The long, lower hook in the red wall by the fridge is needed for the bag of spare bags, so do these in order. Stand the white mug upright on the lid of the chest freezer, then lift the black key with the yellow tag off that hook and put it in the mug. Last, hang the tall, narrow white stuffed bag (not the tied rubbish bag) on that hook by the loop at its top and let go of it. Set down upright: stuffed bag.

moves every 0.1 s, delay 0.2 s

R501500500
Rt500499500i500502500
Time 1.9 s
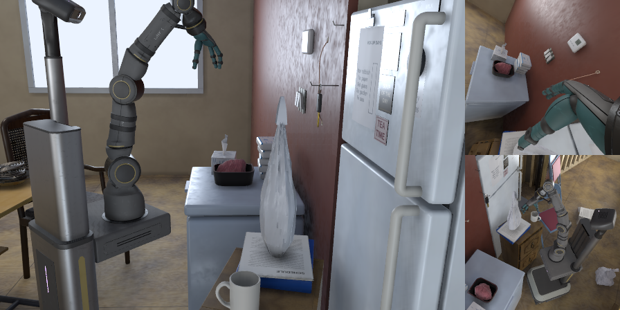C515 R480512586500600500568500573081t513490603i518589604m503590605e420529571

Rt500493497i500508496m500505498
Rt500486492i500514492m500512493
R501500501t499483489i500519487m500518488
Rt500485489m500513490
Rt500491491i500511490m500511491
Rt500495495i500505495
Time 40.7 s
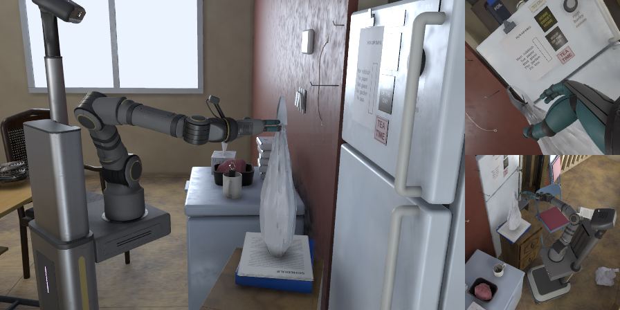C515 R523549535546507588589500454060t512503605i518575605m503576605e406542534

hold
R508503501500502500500t500504500i500496500m500496500
R516506501500503500500i500497500m500498500
R522508503500504500500t500501500i500499500m500498500
R524508505500504501500t500502500i500498500m500499500
R521506509t501510500i500493500m500496500
R517505513500503500500t500502500i500498500m500499500
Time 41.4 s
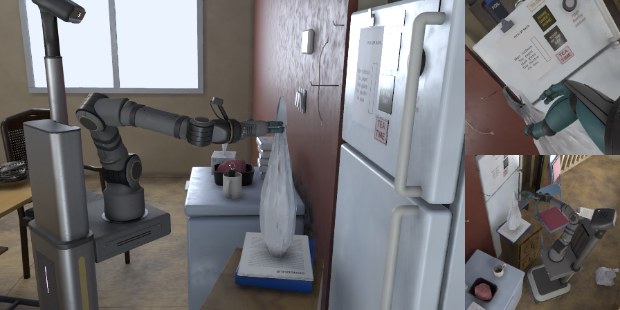C515 R527550535548507587588500452054t513506605i518573605m503573605e408542533

R514503516t500509500i500494500m500496500
R512502518500501500500t500496500i500503500m500501500
R511501518
R510501516
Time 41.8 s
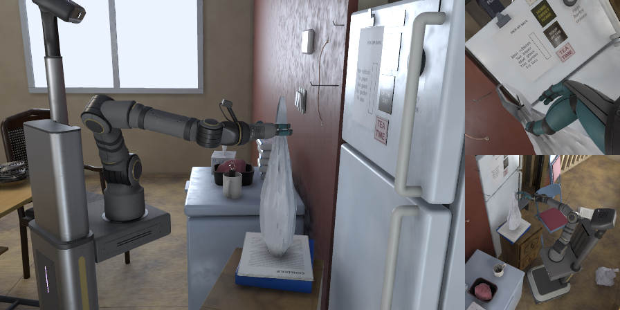C515 R533552538551507586586500449046t513511605i518569606m503571605e411544531

R507501511
hold
hold
hold
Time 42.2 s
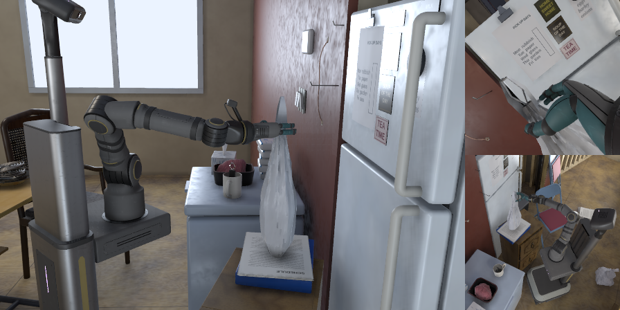C515 R536553543551507586586500449051t513508605i518571606m503572605e413544531

R500500501
hold
Rt500504500i500496500m500495500
hold
Ri500495500m500495500
Rt500504500i500495500m500495500
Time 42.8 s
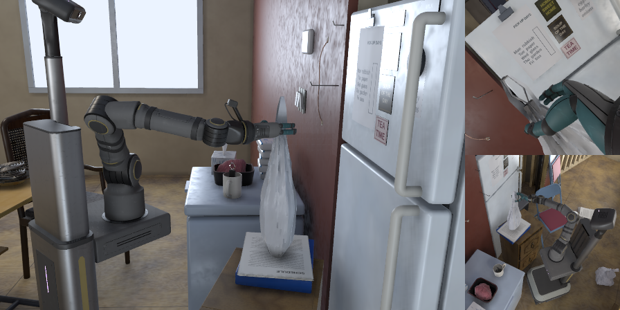C515 R536553543551507586586500449048t513509605i518570606m503570605e413544531

Rt500504500i500495500m500495500
Ri500495500m500495500
Rt500504500i500494500m500495500
Rt499505500i500494500m500495500
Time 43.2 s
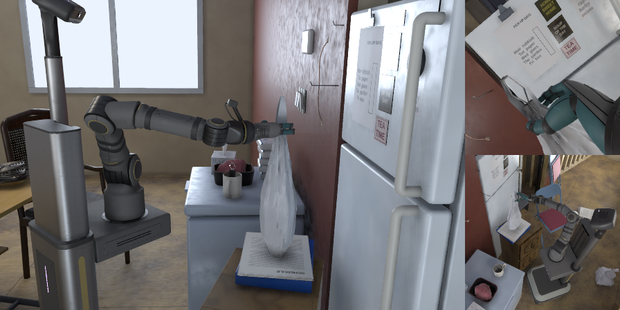C515 R536553543551507586586500449039t513513605i518565606m503564605e413544531

Ri500494500m500495500
Rt500505500i500494500m500495500
Rt500506500i500494500m500495500
Rt500501500i500494500m500501500
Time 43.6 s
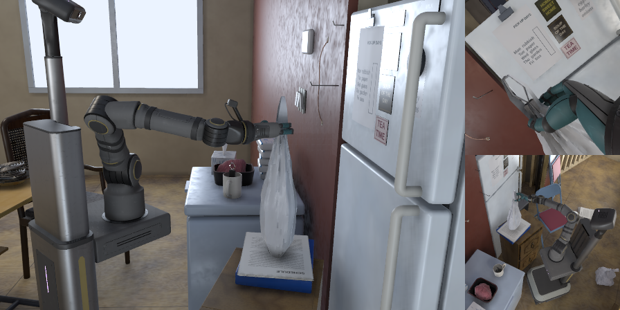C515 R536553543551507586586500449028t513517605i518557606m503558605e413544531

Ri500494500m500501500
Rt500510498i500495499m500497499
Rt502523493i499489495m500492497
Rt503534487i499483492m500488496
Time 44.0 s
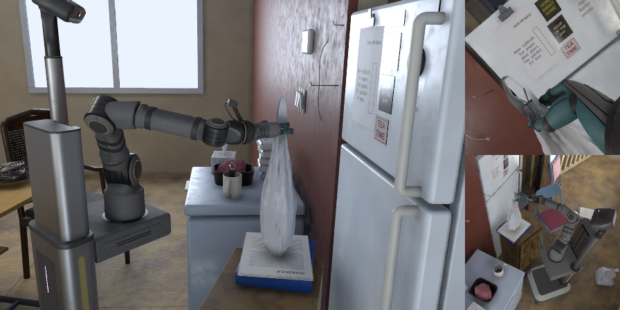C515 R536553543551507586586500449025t513517605i518552606m503558605e413544531

Rt504534486i499480491
Ri499480491m501489496
R501500501
Rt503533486
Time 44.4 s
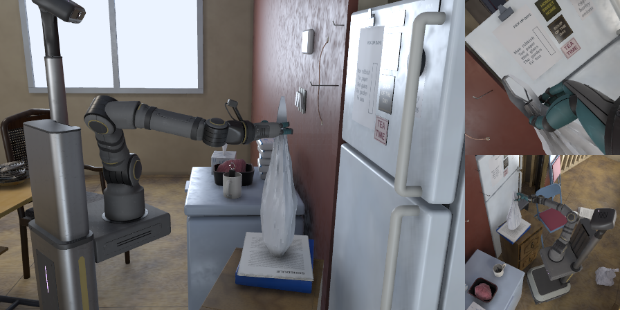C515 R536553543551507586586500449019t513521604i523551605m503556605e413544531

hold
hold
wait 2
R501500502
Rt504533486i492481491
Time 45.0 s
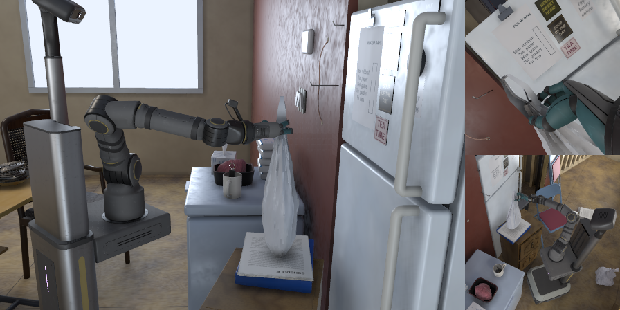C515 R536553543551507586586500449019t514521605i524549605m504555605e413544531

hold
R501500502
hold
hold
R501492501t506533486
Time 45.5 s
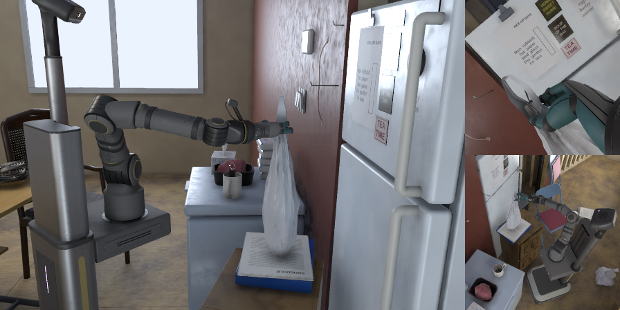C515 R536552543551507586586500449019t513522605i520551605m504555605e413544531

R501482502
R501472504
R502468510500499500500
R505473521
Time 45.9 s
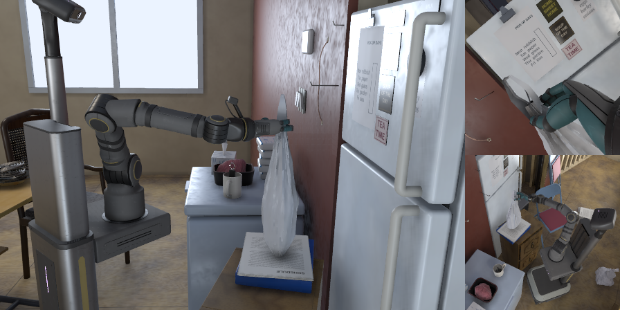C515 R537550544551507586586500449018t512522604i519551605m504555605e413543532

R509481532500498500500t508533486
R512489541500497500500
R513493546500496500500e511495509
R513495549500496500500e512496508
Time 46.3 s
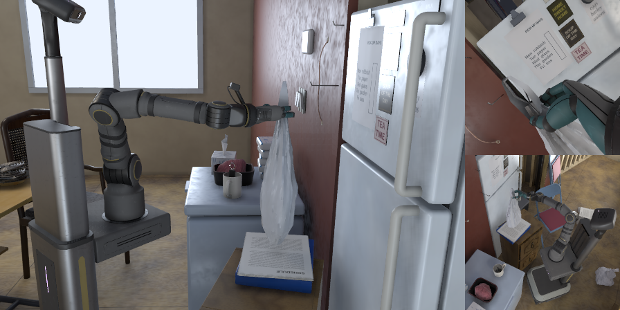C515 R538541550550507586587500450018t512522605i519551605m504555605e415539537

R513496550500496500500e513497508
R513497549500497500500e514498507
R513497546500497500500
R515497540500497500500
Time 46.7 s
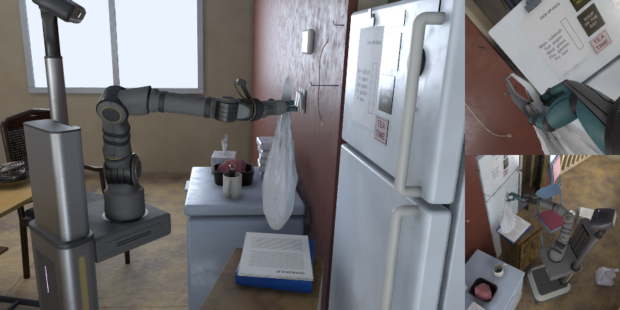C515 R542540565546507589589500454018t513522605i519551605m504554604e418538540

R517497534
R520498526
R522499520
R521500514
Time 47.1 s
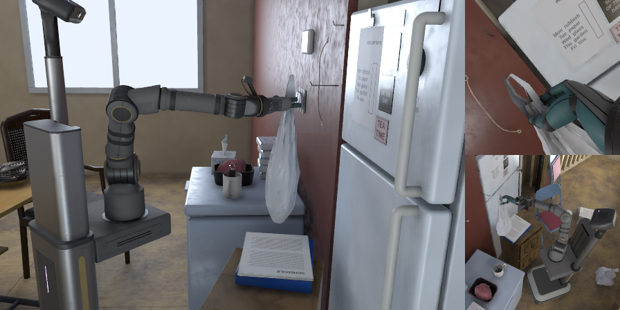C515 R547539578543507590590500457018t513522605i519551605m504554604e424538541

R518500510
R512500506
hold
R502499501
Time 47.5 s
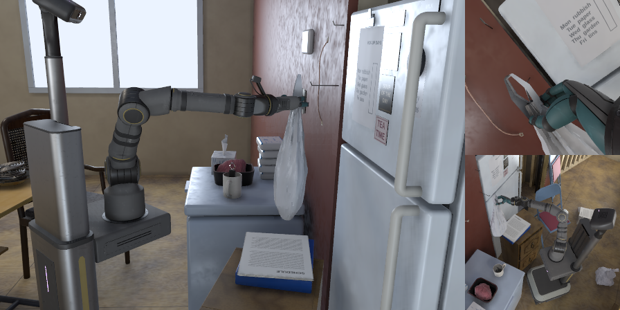C515 R553539583543507590590500457018t513522605i519551605m504554604e431539542

hold
hold
hold
hold
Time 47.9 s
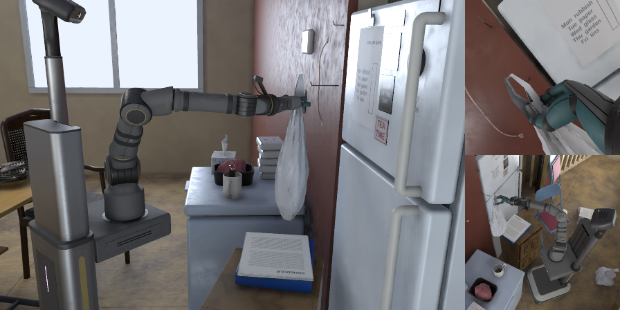C515 R554539583543507590590500457018t513522605i519551605m504554604e433540543

hold
R499500501
hold
hold
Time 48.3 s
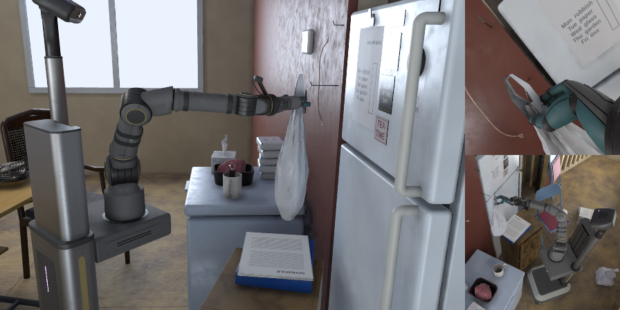C515 R554539583543507590590500457018t513522605i519551605m504554604e433540543

hold
hold
R507499501
R513498502
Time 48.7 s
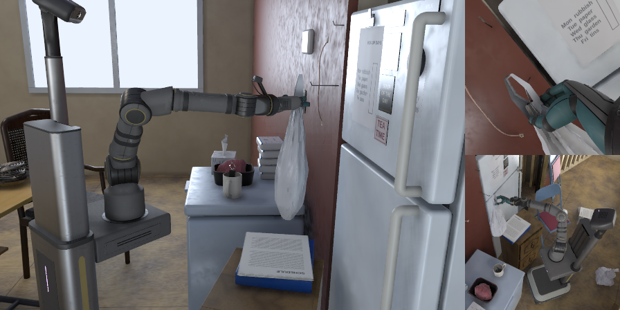C515 R554539583543507590590500457018t513522605i519551605m504554604e432540543

R519498503
R520498502
R520498502
R519499501
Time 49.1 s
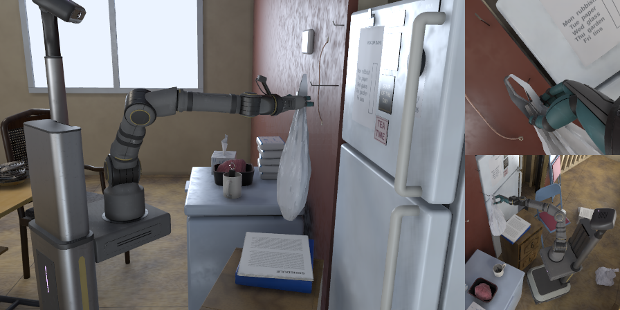C515 R558539583543507590590500457018t514522605i519551605m504554604e435540544

R519499501
R518500502
R516503502
R514507502
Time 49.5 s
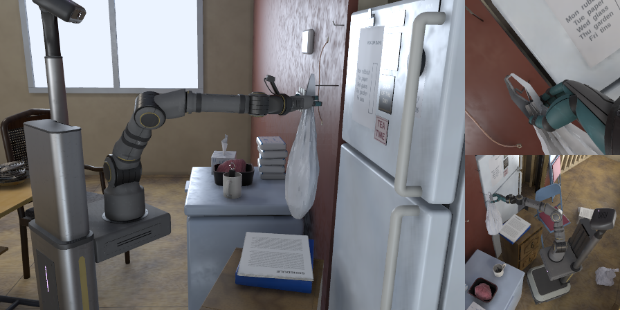C515 R564539584543507590590500457018t514522605i519551605m504554604e442542545

R509512501
R505515501
R502516501
R500516500
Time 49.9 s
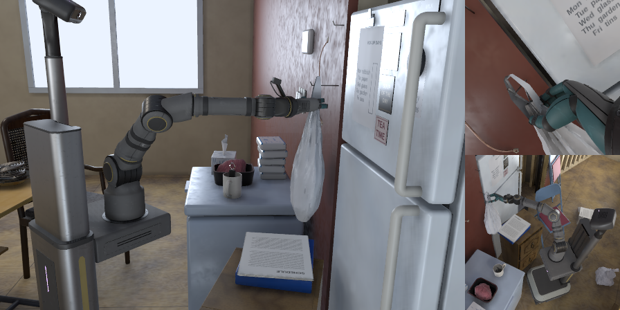C515 R568541584543507590590500457018t513522605i519551605m504554604e446545546

R500511501
hold
hold
hold
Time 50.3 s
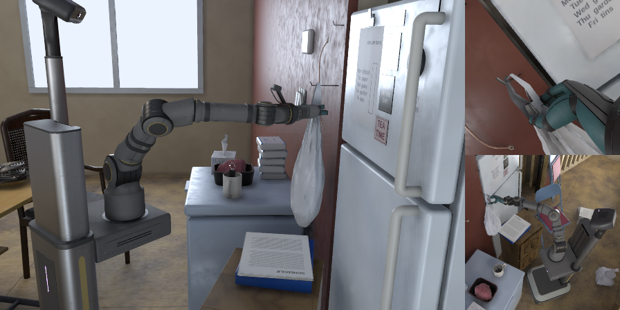C515 R569546584543507590590500457018t514522605i519551605m504554604e447548543

Rt507533485m500492497
hold
Rt504518495i498489496m500496499
Rt499500500i500499500m500499500
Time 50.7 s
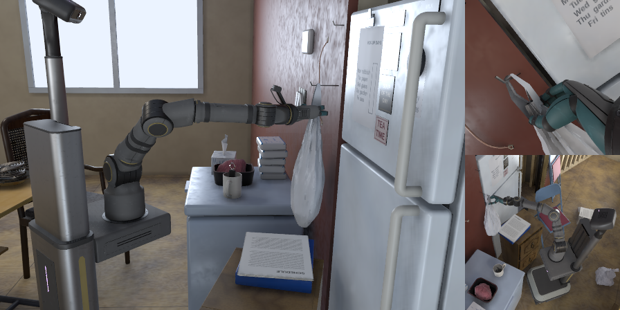C515 R569546584543507590590500457018t514522605i519551605m504554605e447548543

Rt499499500i500501500m500501500
Rt500498500i501501500m500502500
Rt500499500i500502500m500503500
Rt500498500i500503500m500503500
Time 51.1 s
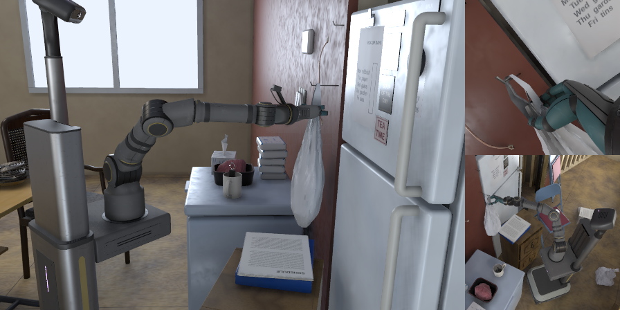C515 R569546584543507590590500457022t513519605i519552605m504555605e447548543

Rt500494500i500511500m500508500
Rt500490499i499515500m500513500
R500500500i499514500
Rm500506500
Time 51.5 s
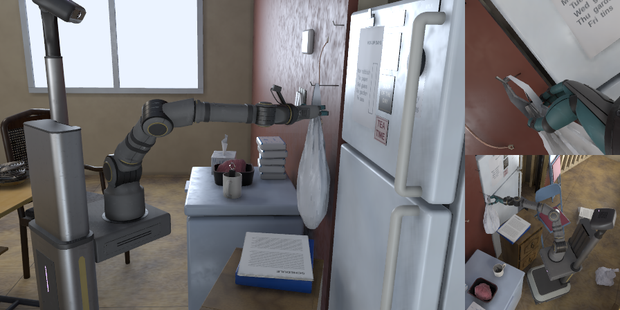C515 R569546584543507590590500457031t513516605i519559605m504561605e447548543

Ri499503500
hold
R498500496t499496500i499504500m500504500
R494499488t499494501i500506500m500506500
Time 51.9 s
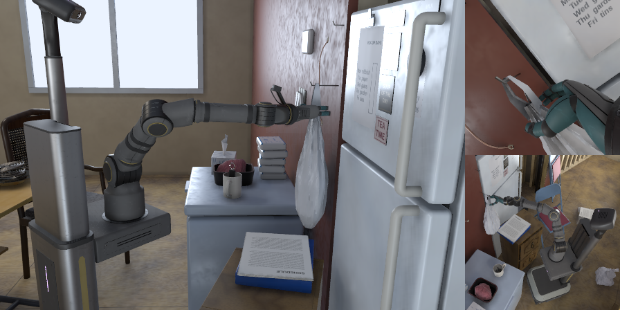C515 R569546584543507590590500457048t513509604i518569605m504569605e447548543

R489498479
R486497473t500497500e484494492
R481498471t500497500i500503500m500504500e480492492
R477498472t500493500i500508500m500508500
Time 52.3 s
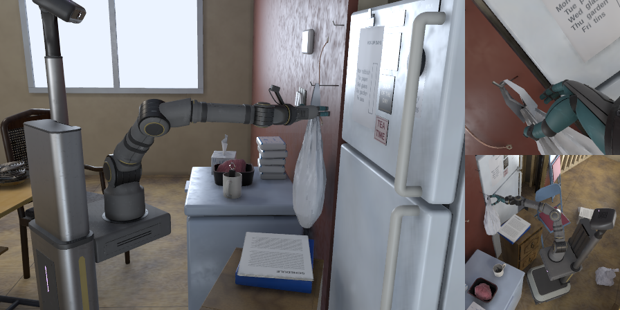C515 R567546580543507590590500456059t512503605i518575605m504575605e445547541

R470498474t500493500
R463498477
R458498480
R457499483
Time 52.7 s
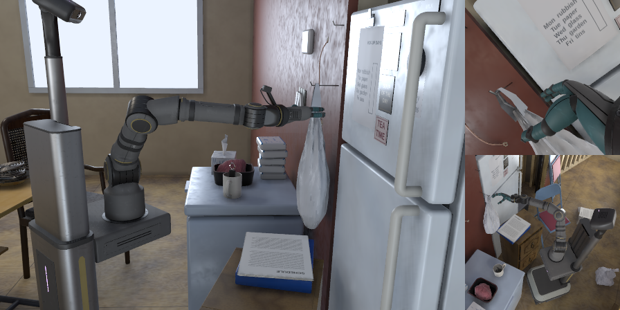C515 R560545571544507590590500456071t512498605i518581606m504581605e438545538

R462499486
R470500489
R480500493
hold
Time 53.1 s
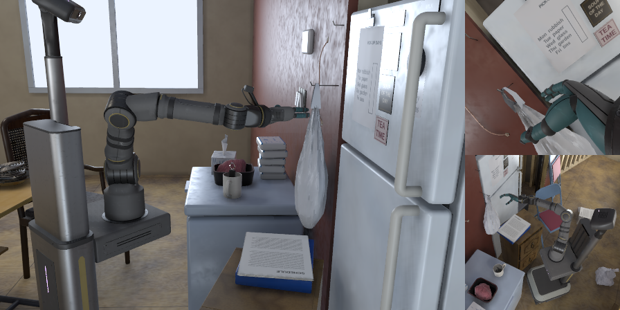C515 R545545564544507590590500456074t512496605i518583605m504583605e424541536

hold
hold
hold
hold
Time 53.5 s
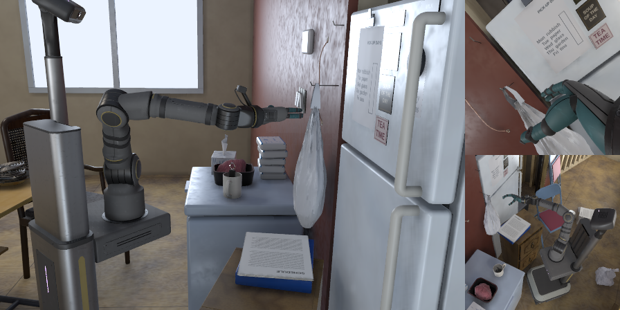C515 R541545563543507590590500456074t512496605i518583605m504583605e419540536

hold
hold
hold
hold
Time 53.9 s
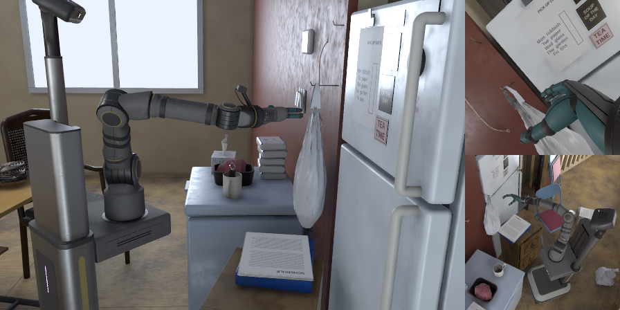C515 R541545563543507590590500457074t512496605i518583605m504583605e419540536

hold
hold
hold
hold
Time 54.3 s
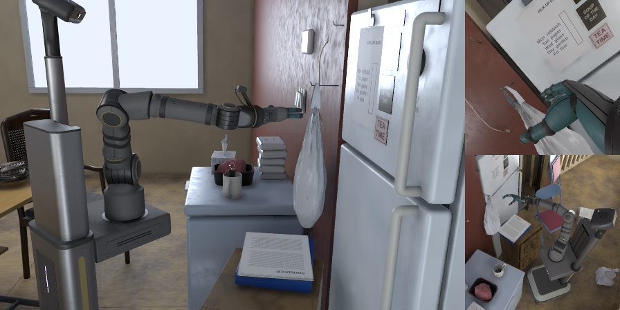C515 R541545563543507590590500457074t512496605i518583605m504583605e419540536

done
